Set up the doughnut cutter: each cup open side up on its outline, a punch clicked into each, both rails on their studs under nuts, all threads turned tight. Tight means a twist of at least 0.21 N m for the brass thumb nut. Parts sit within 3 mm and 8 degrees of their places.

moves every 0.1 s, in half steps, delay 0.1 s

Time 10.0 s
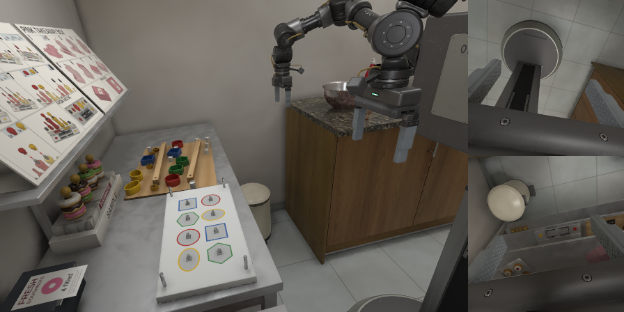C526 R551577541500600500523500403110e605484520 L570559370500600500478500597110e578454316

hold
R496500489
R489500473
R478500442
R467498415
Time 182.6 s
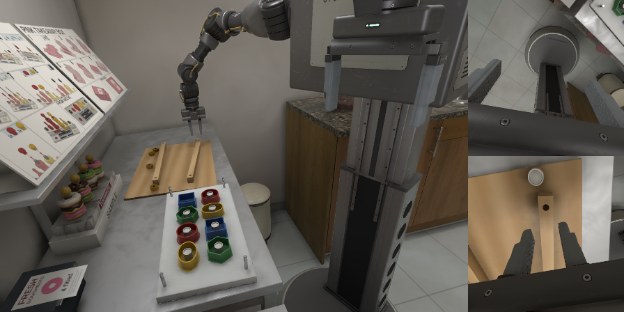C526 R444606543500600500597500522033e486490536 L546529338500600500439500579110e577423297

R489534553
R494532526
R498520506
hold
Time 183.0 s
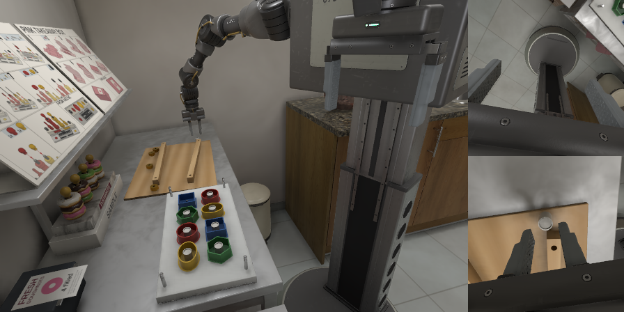C526 R442612555500600499597500523033e479495532 L546529338500600500439500579110e577422297

hold
hold
hold
R500514500
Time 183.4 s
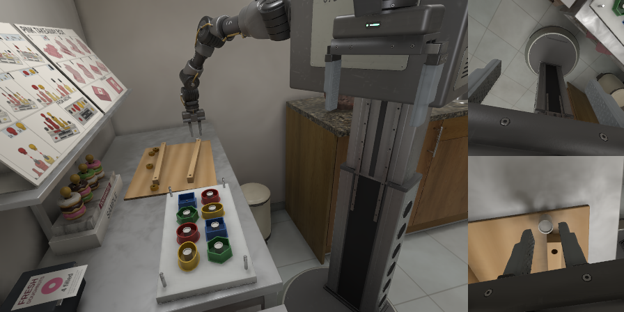C526 R442613555500600500597500522033e478495531 L546529338500600500439500579110e577422297

R500528500
R500534500
R500530500
R500520500
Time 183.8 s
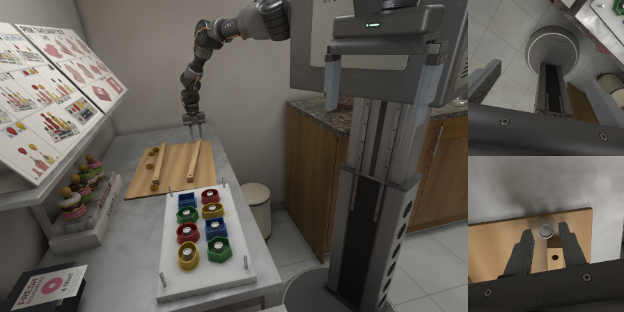C526 R442617555500600500597500522033e476498529 L546529338500600500439500579110e577422297

hold
hold
R501498498500500500467
hold
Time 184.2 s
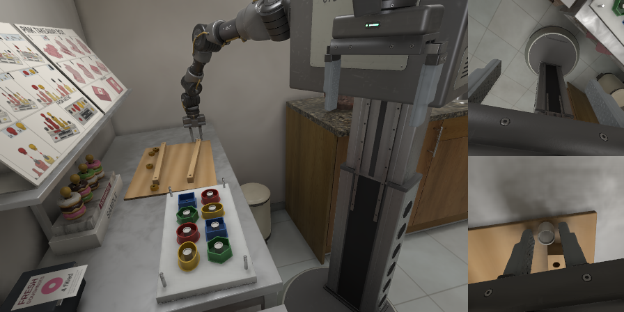C526 R442620555500600500597500522033e474500527 L546529338500600500439500579110e577422297

hold
hold
hold
hold
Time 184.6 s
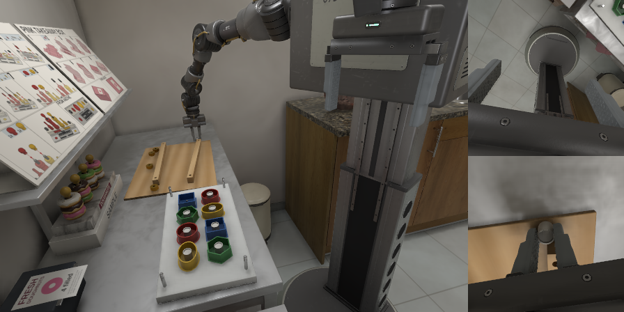C526 R442620555500600500597500522020e474500527 L546529338500600500439500579110e577422297

R500498500
R500488500
R500472500
R503452500e527462528
R501438498e531452529
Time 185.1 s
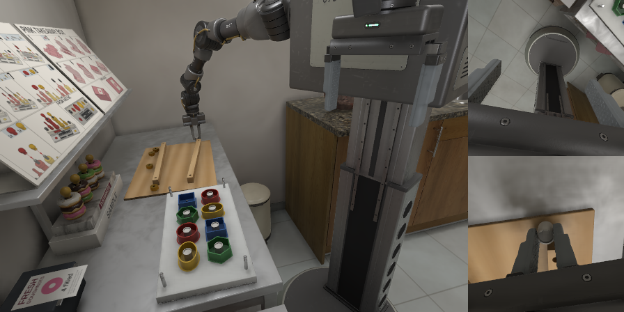C526 R442617555500600500597500522020e475498529 L545529338500600500439500579110e577422297

R502436488e533450525
R502442470e532454524
R503458440500500500500
R507472414
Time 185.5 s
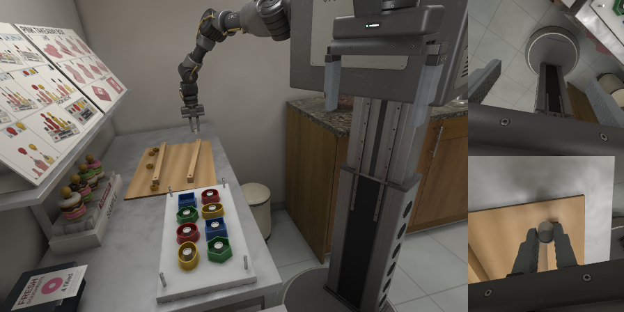C526 R442605552500600500598500522020e482490534 L546529338500600500439500579110e577422297

R508488391
R507496383
R508500379498502499500
R508500379
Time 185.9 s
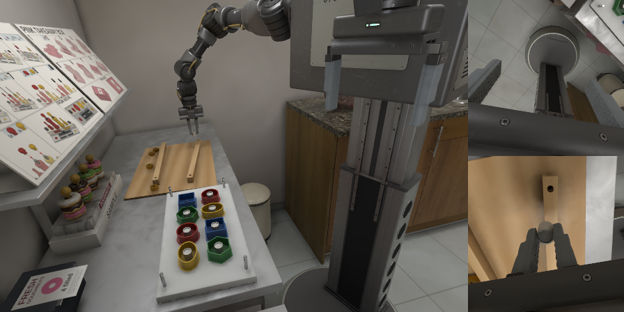C526 R444603531500600500598500522020e485486535 L546529338500600500439500579110e577422297

R508500379
R508500379
R509500377500502500500
R511500378
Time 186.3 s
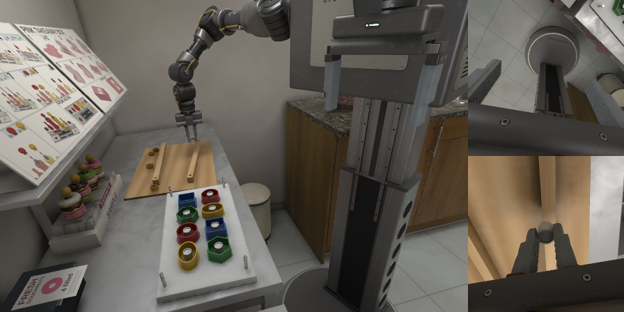C526 R445603508500600500598500521020e481488533 L546529338500600500439500579110e577422297

R509500377
R509502380
R509502377
R508500379500502500500
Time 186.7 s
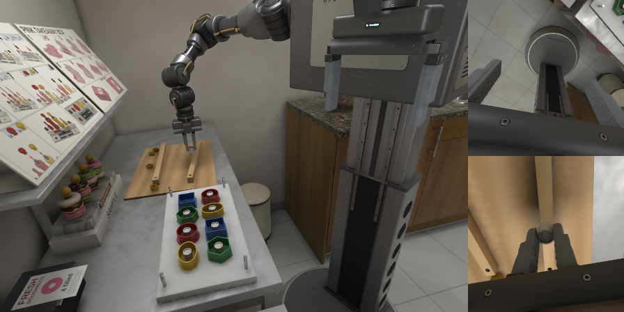C526 R447603485500600500598500520020e473494527 L546529338500600500439500579110e577422297

R508498379e440538434
R508500379
R508500376
R509500377498502499500
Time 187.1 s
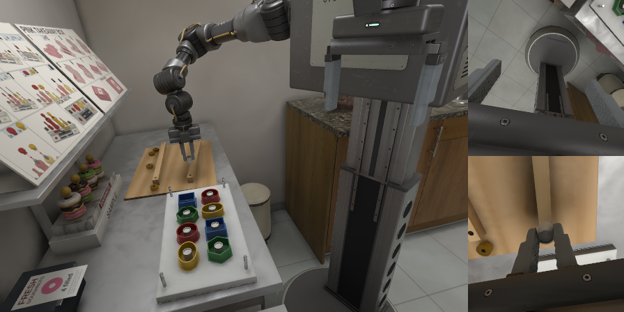C526 R449603462500600500598500519020e462502515 L546529338500600500439500579110e577422297

R509500380e446530402
R509500380e448526394
R509500377e452524386
R510504383500502500500e460522383
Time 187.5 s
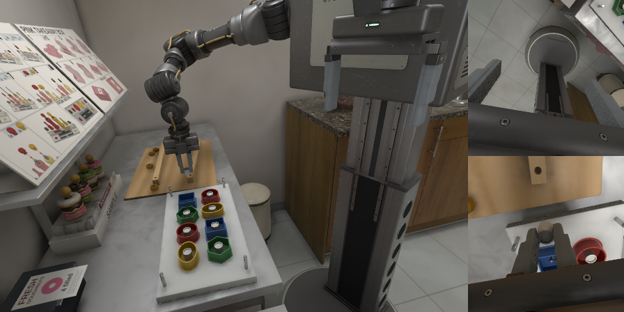C526 R450603438500600500598500519020e451508496 L546529338500600500439500579110e577422297

R508512394e469518393
R507522411
R504526443
R503528471
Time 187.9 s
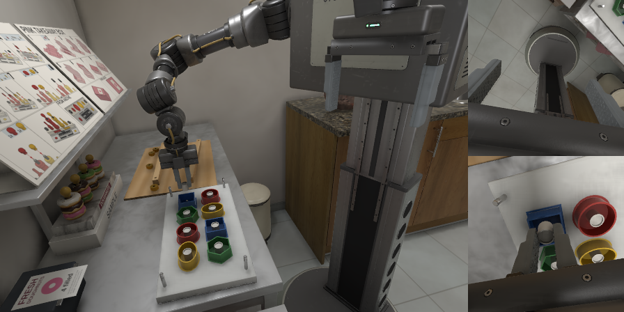C526 R452606419500600500598500518020e445512476 L546529338500600500439500579110e577422297

R502518491
R501508498
R500500500
hold
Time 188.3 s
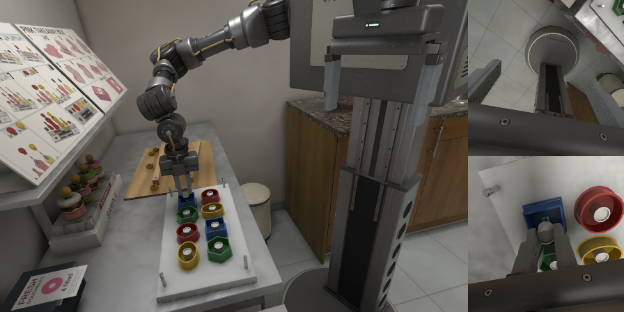C526 R452609417500600500598500518020e445515472 L546529338500600500439500579110e577422297

hold
R500512500
R500524500
R502530501
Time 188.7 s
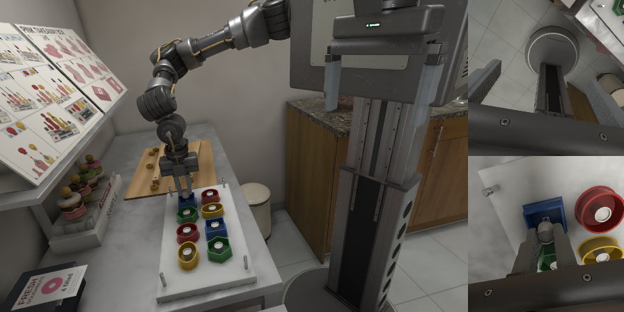C526 R452610417500600500598500518020e445515472 L546529338500600500439500579110e577422297

R500528500
R502526501
R500524500
R500520500
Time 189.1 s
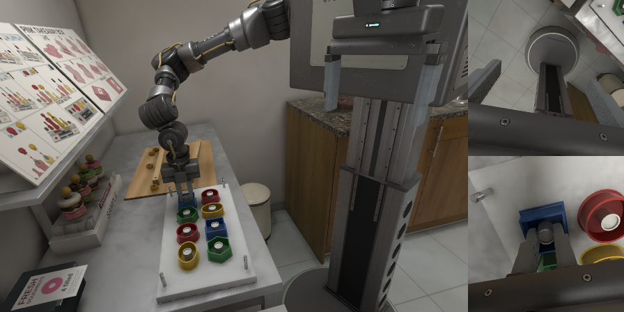C526 R452615417500600500598500518020e446519471 L546529338500600500439500579110e577422297

R500522500
hold
hold
hold
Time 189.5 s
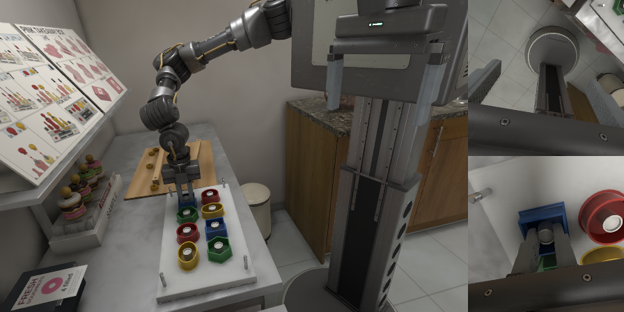C526 R452616417500600500598500518020e446520471 L546529338500600500439500579110e577422297

R502510501
R502500501
R502498501
hold
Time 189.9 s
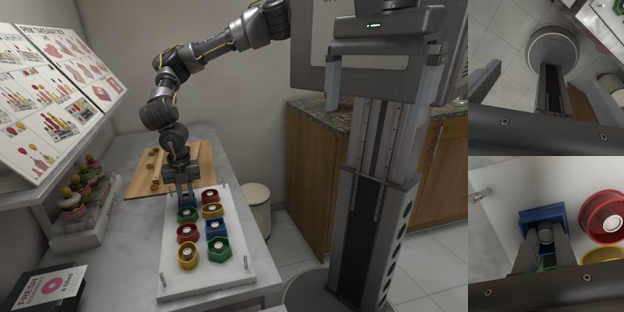C526 R452616417500600500598500518020e446520471 L546529338500600500439500579110e577422297

hold
hold
hold
R500498500500500500510
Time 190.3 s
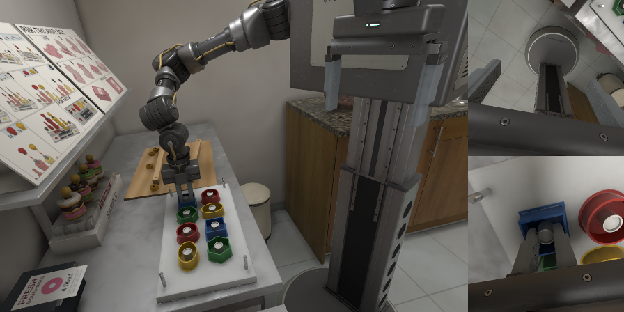C526 R452616417500600499598500518020e446520471 L546529338500600500439500579110e577422297

R500498500500500500504
hold
R502498501
hold
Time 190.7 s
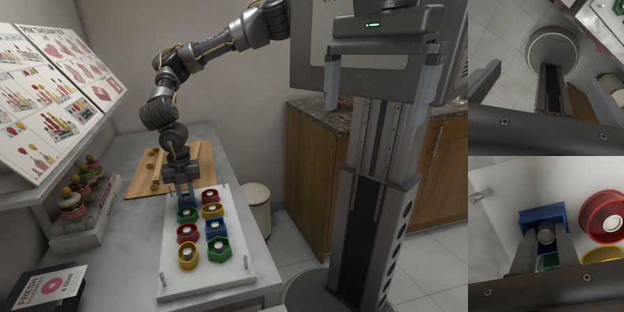C526 R452616417500600499598500518024e446519471 L546529338500600500439500579110e577422297

hold
R500494500
R500486500
R500470500
R500456500
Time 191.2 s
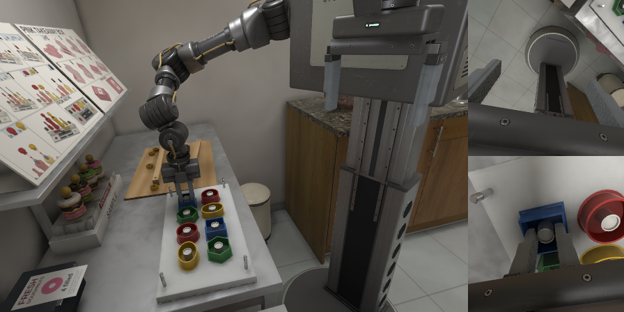C526 R452615417500600500598500518024e446519471 L546529338500600500439500579110e577422297

R493452512
R482466534
R467482564501500498510
R455494588
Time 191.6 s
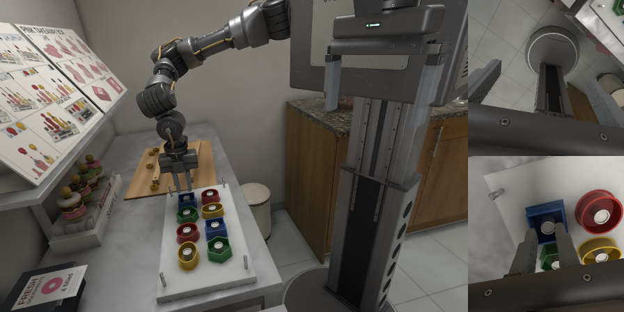C526 R451607419500600500598500518024e445514475 L546529338500600500439500579110e577422297

R445498603500502500500e520468585
R444500607
R444498607
R447500607
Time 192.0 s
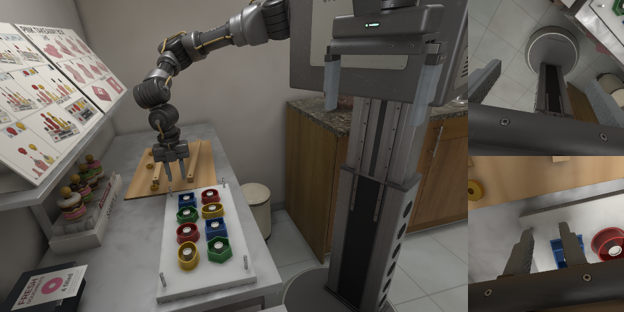C526 R441606437500600500599500517034e449509490 L546529338500600500439500579110e577422297

R445500606
R445500606
R441500607
R444500607
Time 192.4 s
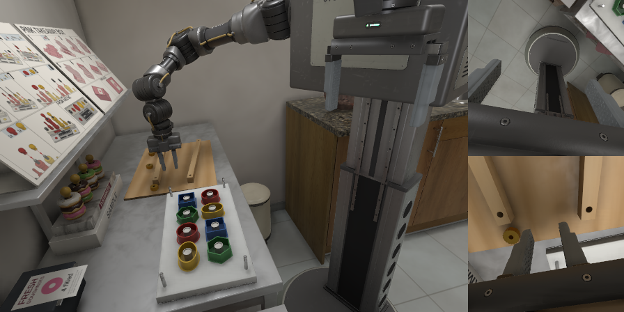C526 R431606457500600500599500517034e455505504 L546529338500600500439500579110e577422297

R444500607
R445500606
R444500607
R444502607502502501500
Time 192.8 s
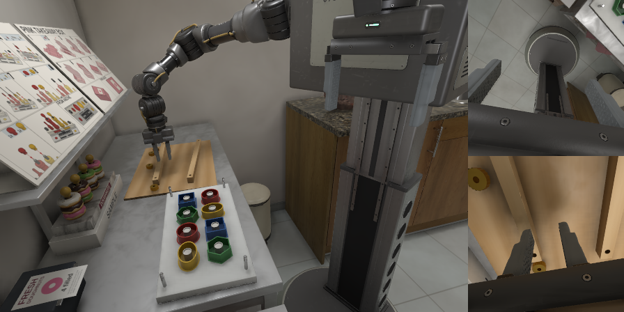C526 R420606478500600499599500517034e459503510 L546529338500600500439500579110e577422297

R450510597
R457524582
R470532558
R482534534
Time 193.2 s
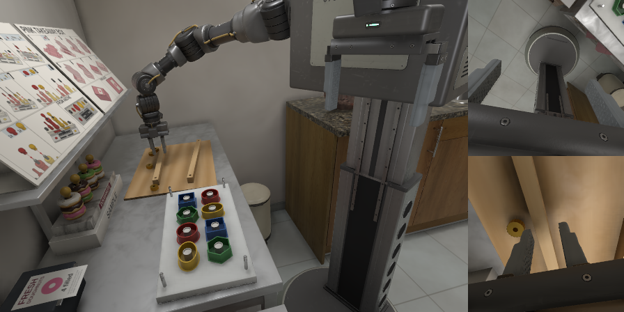C526 R410608496500600500599500516034e459504510 L546529338500600500439500579110e577422297

R491526511
hold
R501504498
hold
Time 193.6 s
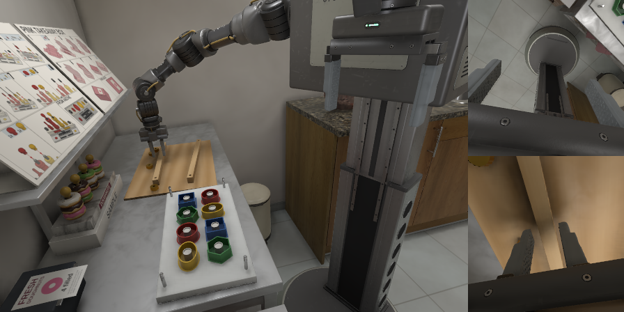C526 R407613501500600500599500516034e458508507 L546529338500600500439500579110e577422297

hold
R500508500e497496495
R500518500
R500524500
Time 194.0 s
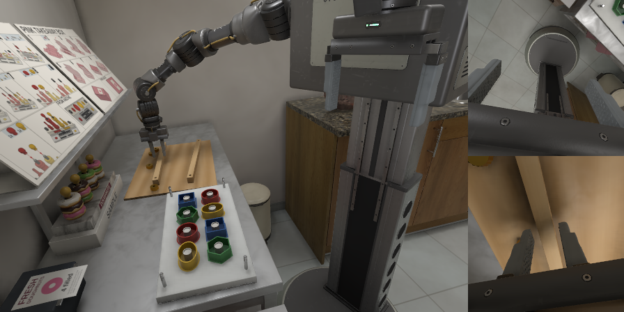C526 R408614501500600500599500516034e457508507 L546529338500600500439500579110e577422297

R500526500
R501524498
R501522498
hold
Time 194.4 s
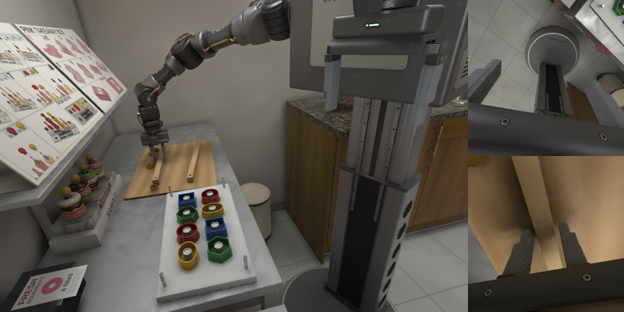C526 R408619501500600500599500516034e456510504 L546529338500600500439500579110e577422297

R500504500
hold
R500500500500500500466
hold
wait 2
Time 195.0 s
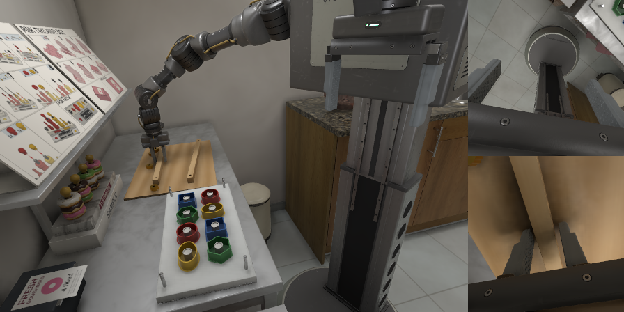C526 R407620501500600500599500516033e456511504 L546529338500600500439500579110e577422297

hold
hold
R502492501
R502480501
R500462500
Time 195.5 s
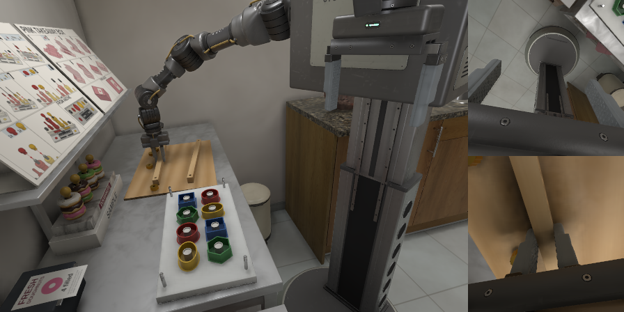C526 R407620501500600500599500516021e456511504 L546529338500600500439500579110e577422297

R500444500
R502434491
R507434480
R515448455
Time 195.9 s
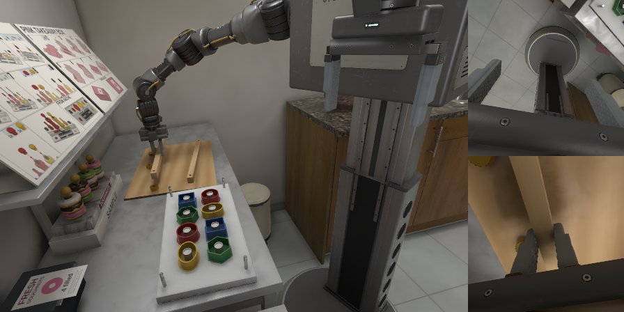C526 R407611501500600500599500516021e458505508 L546529338500600500439500579110e577422297

R522464427
R531482404
R534492388
R538498383
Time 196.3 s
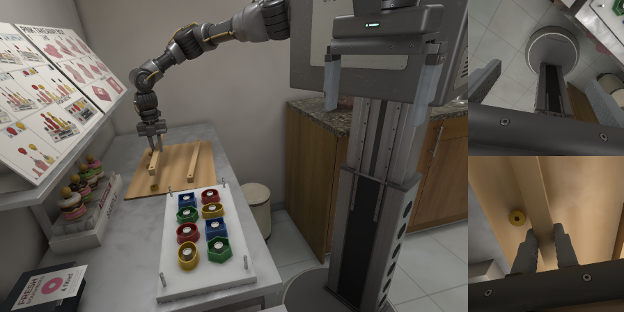C526 R411603489500600500599500516021e459502510 L546529338500600500439500579110e577422297

R537498382
R538498380e474506457
R538498380
R537498382500498500500
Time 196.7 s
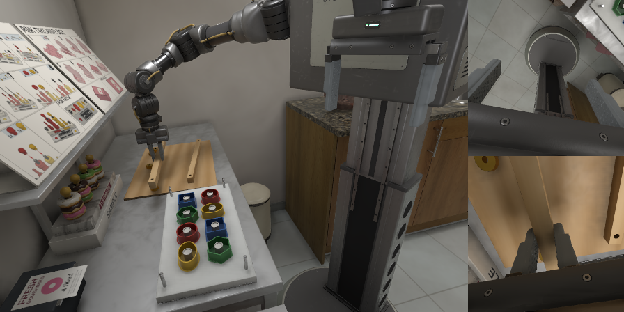C526 R418603466500600500599500516021e455503504 L546529338500600500439500579110e577422297

R539500382
R538500380
R538500380
R537498382
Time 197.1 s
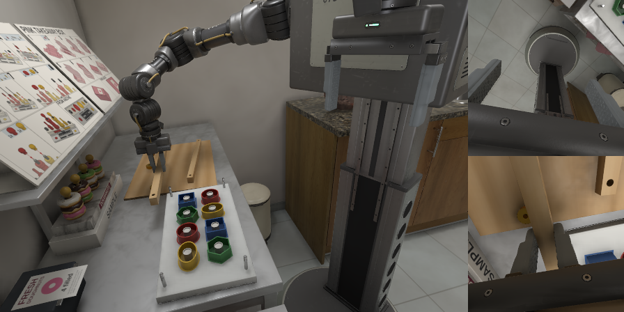C526 R426603443500600500599500517021e449507492 L546529338500600500439500579110e577422297

R538498380498498499500
R538498380e479514404
R538498383e479500394
R538498383e483494389
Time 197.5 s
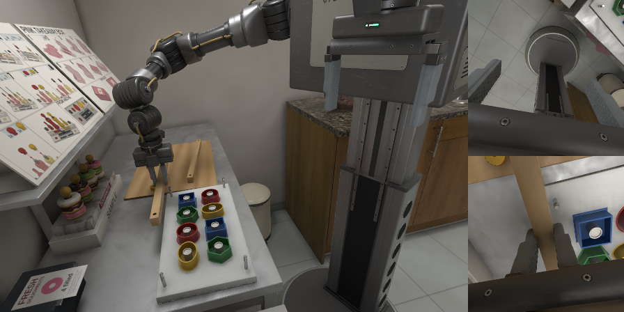C526 R433603421500600500598500518021e444510475 L546529338500600500439500579110e577422297

R538498383e490500390
R536500389e498506394
R531502398
R524506421
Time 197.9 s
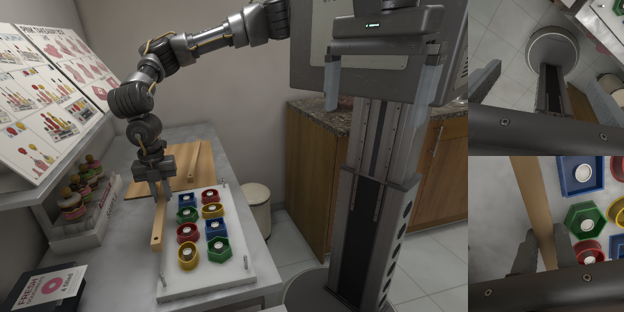C526 R440603398500600500598500518021e442510454 L546529338500600500439500579110e577422297

R518510447
R510508472
R505504488
hold
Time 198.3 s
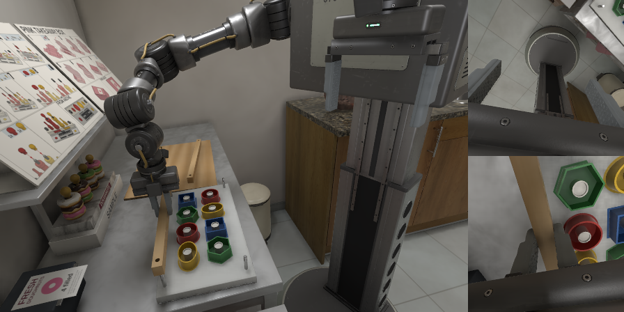C526 R444605386500600500598500518021e444512442 L546529338500600500439500579110e577422297

hold
hold
R500506500
R500514500
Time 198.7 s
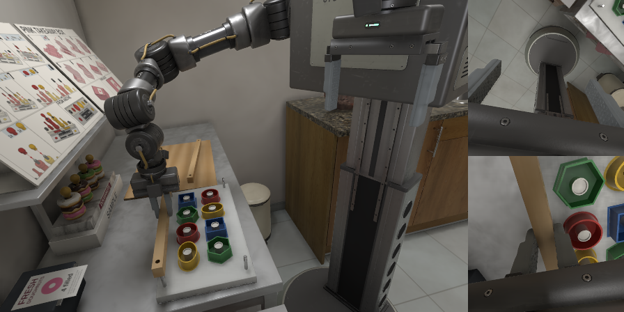C526 R444605386500600500598500518021e444513442 L546529338500600500439500579110e577422297

R500516500
R500512500
R500508500
hold
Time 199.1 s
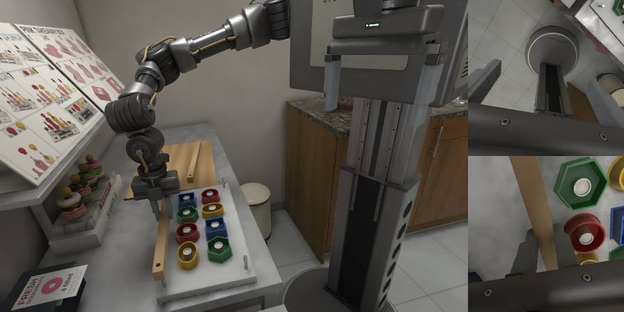C526 R444608386500600500598500518021e444514441 L546529338500600500439500579110e577422297

hold
hold
R502506501
R502516501
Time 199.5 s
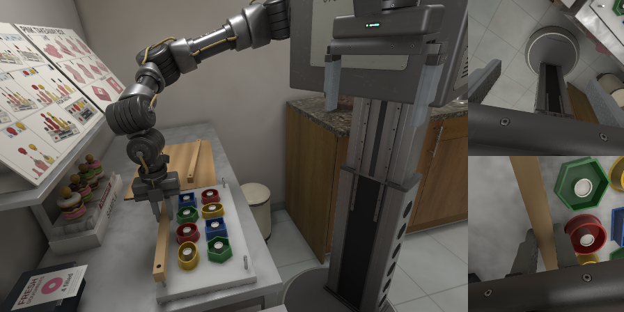C526 R444608386500600500598500518021e444515441 L546529338500600500439500579110e577422297

R502520501
R501518498
hold
R500512500
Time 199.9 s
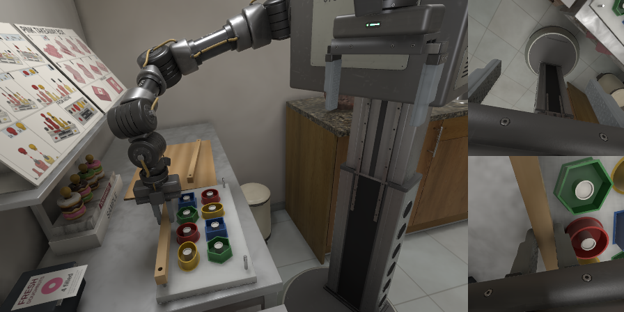C526 R444611386500600500598500518021e445516441 L546529338500600500439500579110e577422297

hold
hold
R505508497500502500500
R508504494
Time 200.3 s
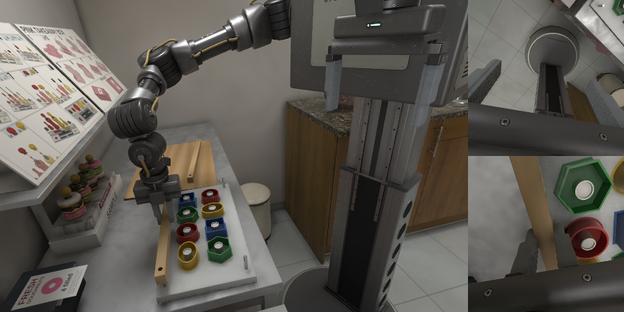C526 R444611386500600500598500518021e445516441 L546529338500600500439500579110e577422297

R508502494
hold
R502496501
R496496505
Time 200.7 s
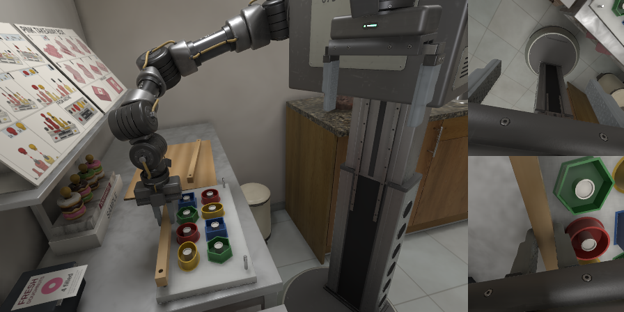C526 R444612386499600500598501518021e445517440 L545529338500600500439500579110e577422297

R492496506
R493498505
R499500502
R501502498
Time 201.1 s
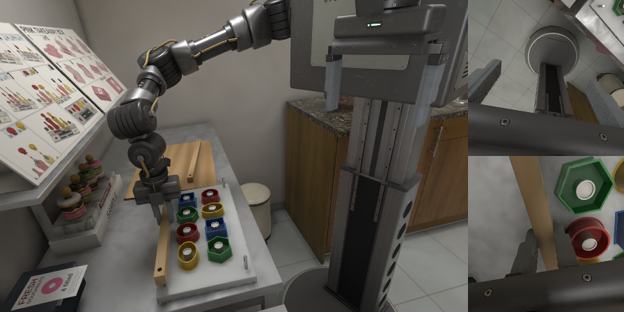C526 R444611386500600500598500517021e445516441 L546529338500600500439500579110e577422297

R504504498
R503508500
hold
hold
